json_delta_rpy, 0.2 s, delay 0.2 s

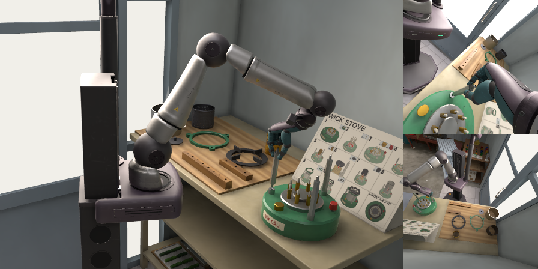R 459 -16 214, -2 4 -100, -51 86 4, 5, tips 15 32 124, 16 58 125, 7 45 63, -10 43 56, -22 41 51. Base. Camera -98 -1204 776, 23 90 -37, 97 -22 6

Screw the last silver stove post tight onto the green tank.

{"arm": {"position": {"x": 0.6, "y": 0.4, "z": -9.2}, "grip": 0.00}}
